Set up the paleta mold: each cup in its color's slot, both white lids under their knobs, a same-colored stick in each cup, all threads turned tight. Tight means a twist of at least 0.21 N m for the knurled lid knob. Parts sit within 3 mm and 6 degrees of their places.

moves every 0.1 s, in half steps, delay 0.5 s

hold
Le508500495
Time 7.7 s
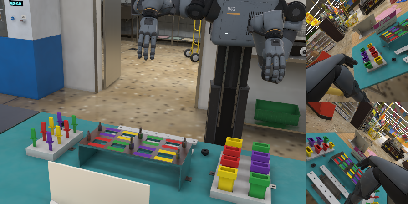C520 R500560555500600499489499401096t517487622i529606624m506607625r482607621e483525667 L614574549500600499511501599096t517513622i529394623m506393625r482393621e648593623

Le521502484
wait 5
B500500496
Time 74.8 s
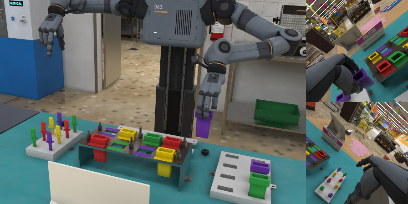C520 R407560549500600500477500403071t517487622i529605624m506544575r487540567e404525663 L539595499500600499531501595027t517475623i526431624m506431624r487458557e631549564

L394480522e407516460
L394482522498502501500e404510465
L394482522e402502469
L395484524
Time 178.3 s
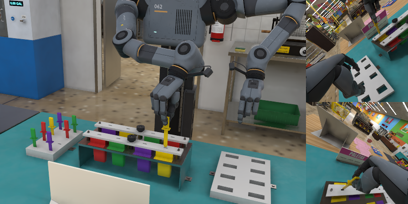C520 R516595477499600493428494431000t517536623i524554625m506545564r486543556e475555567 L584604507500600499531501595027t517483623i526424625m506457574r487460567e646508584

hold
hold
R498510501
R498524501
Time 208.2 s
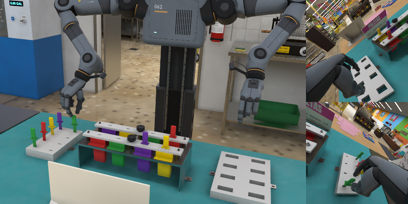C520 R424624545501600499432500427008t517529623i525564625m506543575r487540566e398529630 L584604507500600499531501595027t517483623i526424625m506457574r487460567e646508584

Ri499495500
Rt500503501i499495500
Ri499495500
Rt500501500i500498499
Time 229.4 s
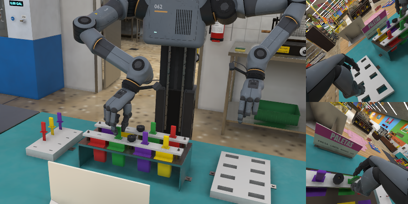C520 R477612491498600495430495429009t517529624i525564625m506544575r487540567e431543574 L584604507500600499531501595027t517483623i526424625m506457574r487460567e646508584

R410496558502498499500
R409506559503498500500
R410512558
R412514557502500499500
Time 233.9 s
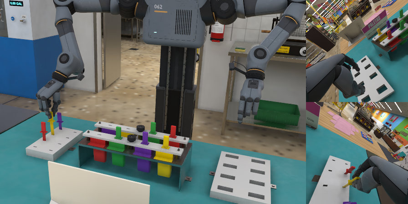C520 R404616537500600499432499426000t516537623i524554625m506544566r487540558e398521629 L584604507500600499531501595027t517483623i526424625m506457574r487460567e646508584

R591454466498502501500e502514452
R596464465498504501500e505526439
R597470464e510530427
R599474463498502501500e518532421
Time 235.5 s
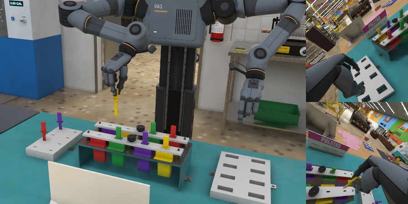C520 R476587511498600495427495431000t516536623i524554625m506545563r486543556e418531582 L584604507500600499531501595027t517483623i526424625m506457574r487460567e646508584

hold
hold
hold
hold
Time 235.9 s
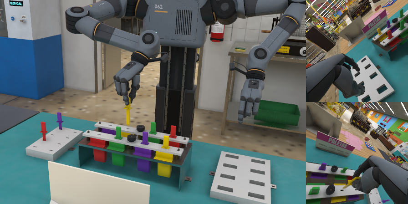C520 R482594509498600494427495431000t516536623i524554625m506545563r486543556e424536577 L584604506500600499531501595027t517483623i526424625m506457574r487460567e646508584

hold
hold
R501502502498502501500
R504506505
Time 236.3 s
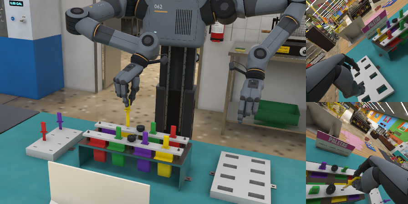C520 R482595509498600494427495431000t516536623i524554625m506545563r486543556e424536577 L584604507500600499531501595027t517483623i526424625m506457574r487460567e646508584

R504508505500500503500
R503506503500500503500
R501506502
R501508502
R500508500
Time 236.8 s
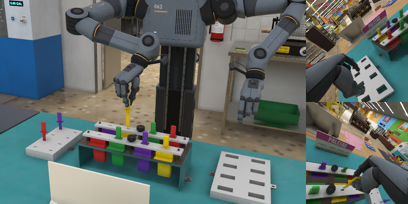C520 R483595509498600493427494432000t516536623i524554625m506545563r486543556e424537577 L584604507500600499531501595027t517483623i526424625m506457574r487460567e646508584

R500508500
hold
hold
hold
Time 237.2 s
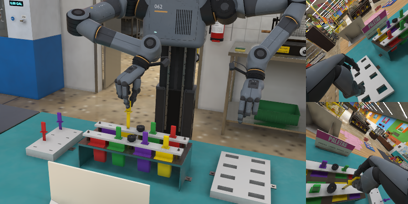C520 R483597510497600493427493432000t516536623i524554625m506545563r486543556e425537577 L584604507500600499531501595027t517483623i526424625m506457574r487460567e646508584

R498510501
R498524501
R500538500
R501544502500498500500e506514501
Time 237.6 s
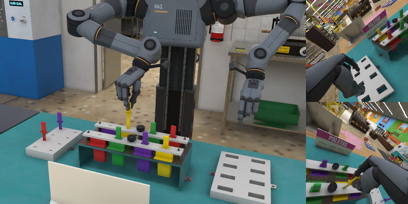C520 R483598510497600493427493432000t516536623i524554625m506545563r486543556e425538577 L584604507500600499531501595027t517483623i526424625m506457574r487460567e646508584

R500548503500496500500e504512502
R500544503499494498500e501512504
R500534503499494498500
R500522503500494500500t505511497
R500512503
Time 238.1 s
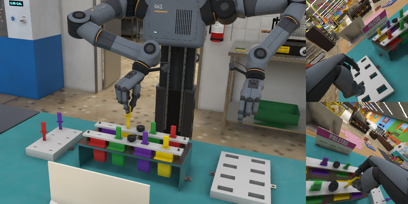C520 R483605510497600493427493432000t516536623i524554625m506545563r486543556e426541577 L584604507500600499531501595027t517483623i526424625m506457574r487460567e646508584

hold
hold
Rt502505499i500494498
Rt500499500i500499500
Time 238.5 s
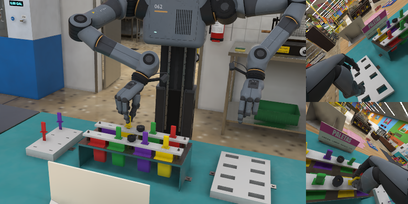C520 R483612510497600493430493429000t516536623i524554625m506545563r486543556e426543578 L584604507500600499531501595027t517483623i526424625m506457574r487460567e646508584

Ri500501500
Rt500498500i500501500
Rt500498500i500502500
Rt500497500i500502500
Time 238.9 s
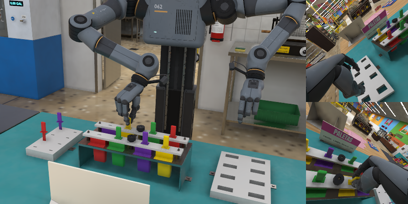C520 R483613510497600493430493428000t517536623i524554625m506545563r486543556e426543578 L584604507500600499531501595027t517483623i526424625m506457574r487460567e646508584

Rt500493500i501509499m500499504r500498504
Rt501495500i501507499m500498507r500497506
Rt500497500m500498507r500498507
Rm500500506r500499506
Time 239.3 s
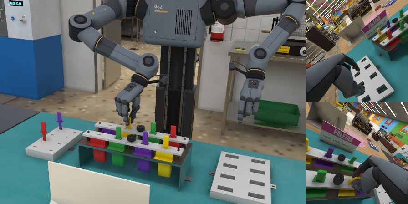C520 R483613510497600493430493428001t517534624i524557626m506545563r486543556e426543578 L584604507500600499531501595027t517483623i526424625m506457574r487460567e646508584

Rm500501505r500500504
R500498500r500500503
R500490500
R500478500
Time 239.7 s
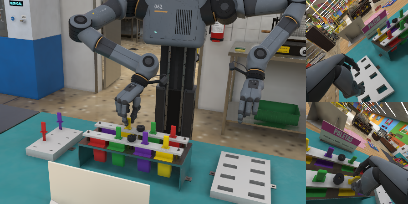C520 R483613510497600493430493428009t517528624i525563625m506543568r487540561e426543578 L584604507500600499531501595027t517483623i526424625m506457574r487460567e646508584

R491464502
R475454505
R448458509
R419470515503500500500e443464547
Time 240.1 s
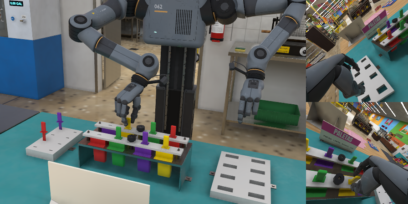C520 R483612510497600493430493428010t517528624i525564625m506544574r487540566e426543578 L584604507500600499531501595027t517483623i526424625m506457574r487460567e646508584

R402486519e439460558
R396496518503500497500e442464565
R394504519e451470566
R396508518503500500500e456470567
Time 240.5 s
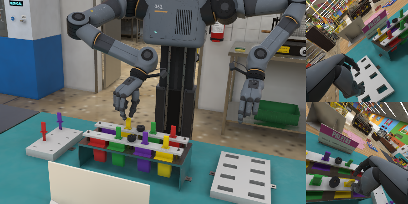C520 R480605511497600493431493428010t517528624i525564625m506544574r487540567e421539581 L584604506500600499531501595027t517483623i526424625m506457574r487460567e646508584

R397512520503500500500e464474566
R397514520502500499500e470472564
R397516520502500499500
R397516520502498499500
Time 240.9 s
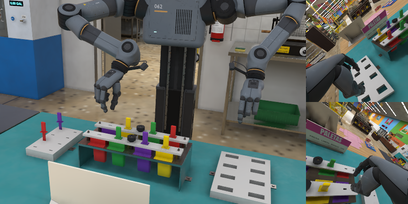C520 R459602514498600495430495428010t517528624i525564625m506544574r487540567e409531595 L584603507500600499531501595027t517483623i526424625m506457574r487460567e646508584

R399516518504498499500
R400518517
R407522516
R412528515502500499500e495490525
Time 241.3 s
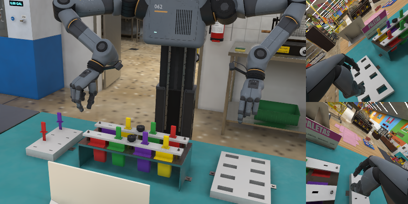C520 R437605518499600496431496428010t517528624i525564625m506544574r487540567e402525608 L584604507500600499531501595027t517483623i526424625m506457574r487460567e646508584

R423534514e497496513
R441538510
R462538508
R483532504
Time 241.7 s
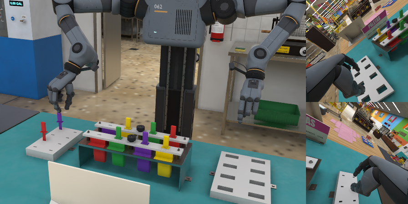C520 R413610522499600499431499427010t517528624i525564625m506544574r487540567e399522618 L584603507500600499531501595027t517483623i526424625m506457574r487460567e646508584

R496520501
R501508502500500500500
hold
hold
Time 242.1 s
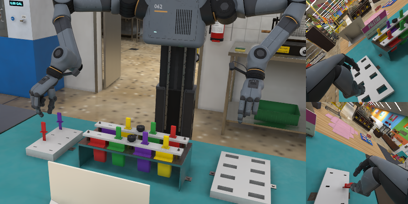C520 R400618525500600500431500427010t517528624i525564625m506544574r487540567e399523620 L584603507500600499531501595027t517483623i526424625m506457574r487460567e646508584

R500500500
hold
hold
R501508502500498500500
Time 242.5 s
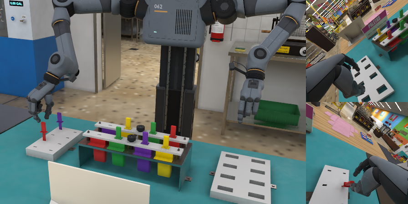C520 R399620525500600500431500427010t517528624i525564625m506544574r487540567e399524619 L584604507500600499531501595027t517483623i526424625m506457574r487460567e646508584

R503518503501496502500
R503528503
R501532502498498501500t500503500i500498500
R498528501t500505500i500496500
R500518500t500505500
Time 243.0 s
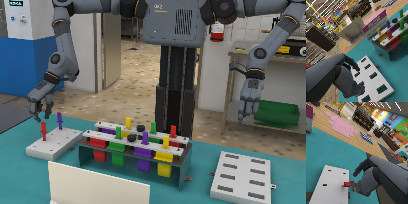C520 R399621525500600500432500427010t517528624i525564625m506544574r487540567e399524619 L584604507500600499531501595027t517483623i526424625m506457574r487460567e646508584

R500508500t500505500i500496500
Rt500505500i500496500
Rt500505500i500496500
Rt500505500i500495500
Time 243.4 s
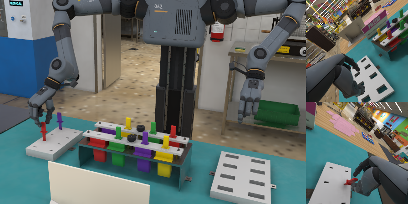C520 R399627525499600499433499426005t517531624i525562625m506544574r487540567e400528618 L584604507500600499531501595027t517483623i526424625m506457574r487460567e646508584

Rt500501500i500499500
Rt501504498i500496498r500500499
Rt501508497i499492497m500500497r500500497
Rt501511496i499490496
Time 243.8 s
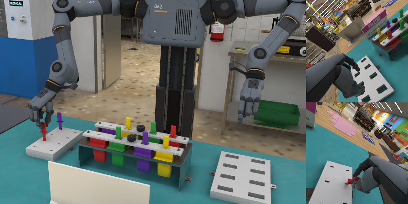C520 R399628525499600499433499426000t517536624i524558625m506544574r487540567e400529618 L584604507500600499531501595027t517483623i526424625m506457574r487460567e646508584

R500498500t501510497m500500497r500500497
R500484500t502510497m500500497r500500497
R500466500m500500497r500500497
R500448500m500500497r500500497
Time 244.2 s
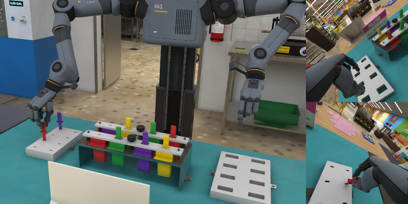C520 R399628525499600499433499426000t517537623i524557625m506544574r487540565e400529618 L584604507500600499531501595027t517483623i526424625m506457574r487460567e646508584

R507434496e496458514
R527424486t503510497m500500497r500501497e497458500
R551422474500502500500
R570430463498504501500
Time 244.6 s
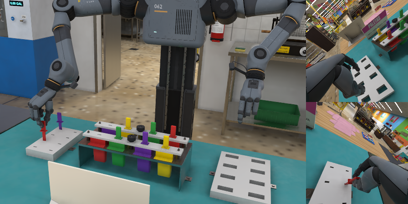C520 R399623525499600499433499426000t516538623i524556624m506544569r487540561e399527619 L584604506500600499531501595027t517483623i526424625m506457574r487460567e646508584

R581440457498504501500m500500497r500501499
R587448452498504501500
R589452451497504500500
R592456451497504500500e520508432
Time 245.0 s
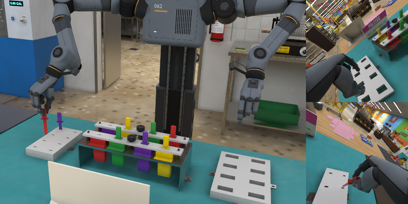C520 R407607521499600498432498426000t516538623i524556624m506544566r487541558e399519620 L584603507500600499531501595027t517483623i526424625m506457574r487460567e646507584

R592460451e525508430
R592464451498504501500e531510428
R592466451e537512426
R591476454497504500500e543510426
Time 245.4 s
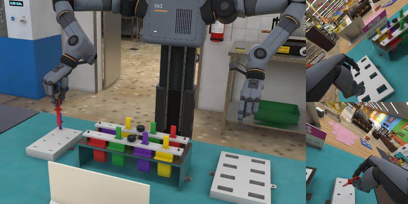C520 R426596512499600497430497429000t516538623i524556624m506544563r487542557e401521610 L584604507500600499531501595027t517483623i526424625m506457574r487460567e646507584

R584488457497504500500
R566508464
R549530475497500500500
R525534487
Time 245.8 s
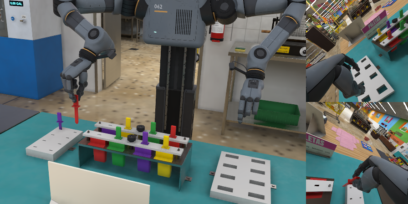C520 R443589503498600496428495430000t516538623i524556624m506544563r487542557e408523595 L584603507500600499531501595027t517483623i526424625m506457574r487460567e646508584

R507528496
R500516503500500500500
R498504501
hold
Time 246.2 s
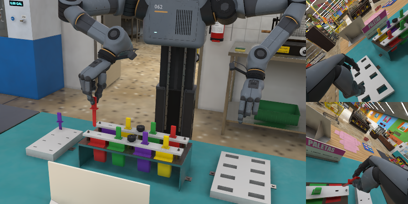C520 R459592494498600494427494432000t516538623i524556624m506544563r487542557e416527583 L584604506500600499531501595027t517483623i526424625m506457574r487460567e646508584

hold
hold
hold
Rt504509497i499490496m500501500r500501499
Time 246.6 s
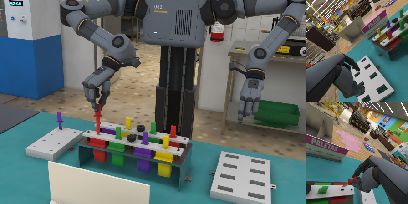C520 R459595494498600494427494432000t516538623i524556624m506544563r487542557e418529582 L584603507500600499531501595027t517483623i526424625m506457574r487460567e646508584

hold
hold
R501502502503502500500
R502504506506504501500
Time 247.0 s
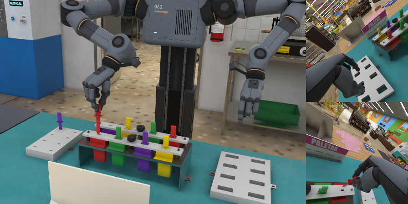C520 R459594494498600494427494432000t516538623i524556624m506544563r487542557e418529582 L584604507500600499531501595027t517483623i526424625m506457574r487460567e646508584

R504504505507504499500
R504506505507504499500
R501506504
R500508503
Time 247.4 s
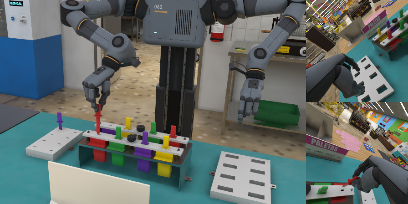C520 R459595494498600495427495432000t517538623i524556624m506545563r486543556e418529582 L584603507500600499531501595027t517483623i526424625m506457574r487460567e646508584

R498510501
R500508500
R500504500
hold
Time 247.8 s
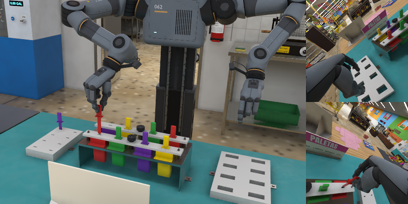C520 R460596495498600499425498434000t517538623i524556624m506545563r486543556e419530580 L584604507500600499531501595027t517483623i526424625m506457574r487460567e646508584

hold
hold
R498510501
R498524501
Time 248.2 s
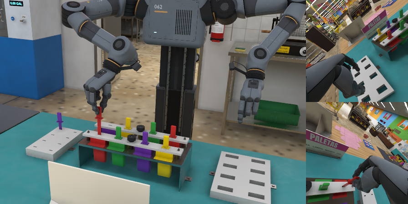C520 R459597496498600499425498434000t517538623i524556624m506545563r486543556e419530580 L584604507500600499531501595027t517483623i526424625m506457574r487460567e646508584

R501538502e506512498
R501546502e507514496
R500548503500496500500
R500544503500494500500
R500534503500494500500
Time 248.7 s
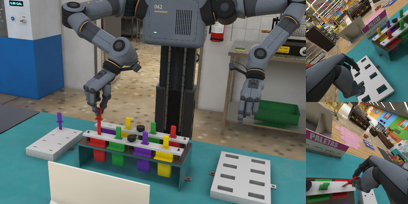C520 R459600496498600499425498434000t517538623i524556624m506545563r486543556e419532580 L584603507500600499531501595027t517483623i526424625m506457574r487460567e646508584

R500524503
R501512502499498498500
hold
hold
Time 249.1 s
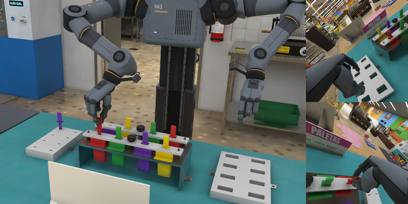C520 R459609496498600499426498432000t517538623i524556624m506545563r486543556e421535580 L584604506500600499531501595027t517483623i526424625m506457574r487460567e646508584

hold
Rt501505499i499495498
Rt500499500i500499500
Ri500501500
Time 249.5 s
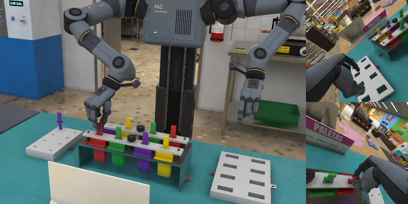C520 R459612496498600499428498431000t517538623i524556624m506545563r486543556e421537580 L584603507500600499531501595027t517483623i526424625m506457574r487460567e646508584

Rt500498500i500501500
R498500501t500498500i500502500
Rt500497500i500503500
Rt501494500i501506500m500499504r500499504
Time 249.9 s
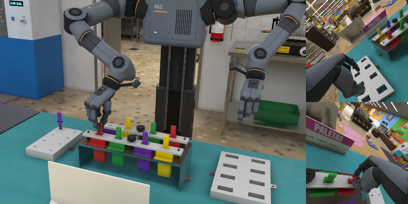C520 R460612496498600498428498431000t516537623i524557625m506545563r486543556e421537581 L584604507500600499531501595027t517483623i526424625m506457574r487460567e646508584

Rt501494500m500498507r500497506
Ri500503500m500498507r500497507
Rm500500506r500499505
Rm500501505r500500504
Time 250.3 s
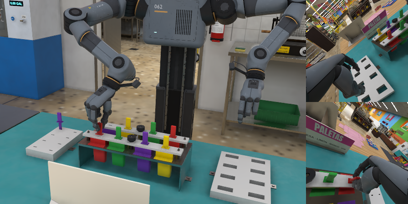C520 R459613496498600499428498431002t516534623i525560625m506545563r486543556e421537581 L584604507500600499531501595027t517483623i526424625m506457574r487460567e646508584

hold
R500492500r500500502
R500478500
R495464507
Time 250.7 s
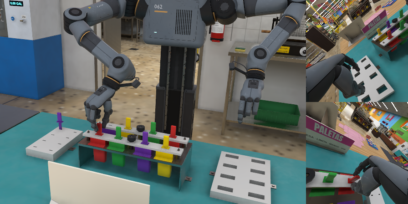C520 R459613496498600499428498431008t517529623i525564625m506543572r487540564e421537581 L584604507500600499531501595027t517483623i526424625m506457574r487460567e646508584

R484454518
R465458539501500502500e463466533
R444472558500498500500e449462555
R430490573
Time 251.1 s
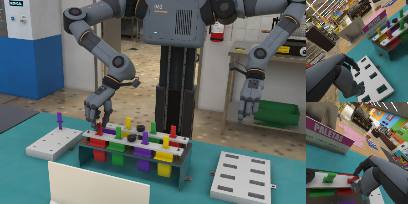C520 R459611496498600499428498431008t517529623i525564625m506544574r487540567e420536581 L584604507500600499531501595027t517483623i526424625m506457574r487460567e646508584

R425504579502498499500
R427512578
R428518577502498499500
R431520577
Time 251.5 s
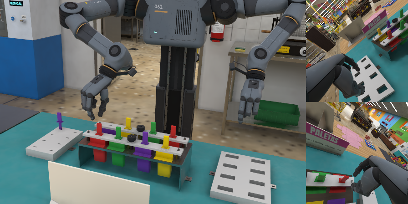C520 R453602503498600498428497430009t517529623i525564625m506544574r487540567e412529588 L584604506499600499531501595027t517483623i526424625m506457574r487460567e646508584

R428520577502498499500
R430522575e482464579
R432522574500498500500e490462573
R433526570500496500500
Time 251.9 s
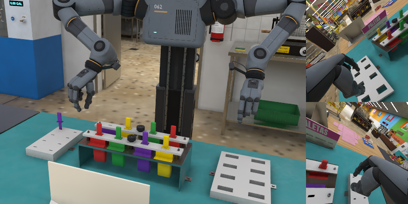C520 R435605522499600499429498429009t517529623i525564625m506544574r487540567e402525607 L584603507500600499531501595027t517483623i526424625m506457574r487460567e646508584

R435530569
R443532560
R454534548502500499500
R470534533
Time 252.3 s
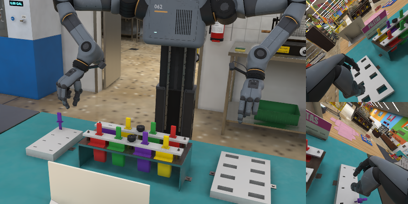C520 R420610538499600499431498428009t517529623i525564625m506544574r487540567e398518624 L584603507500600499531501595027t517483623i526424625m506457574r487460567e646508584

R487528516
R495518504
R500508500
R500502500
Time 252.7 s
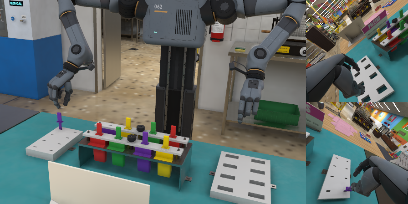C520 R408617550499600499431499427009t517529623i525564625m506544574r487540567e398514634 L584603507500600499531501595027t517483623i526424625m506457574r487460567e646508584

hold
hold
R500500500500498500500
hold
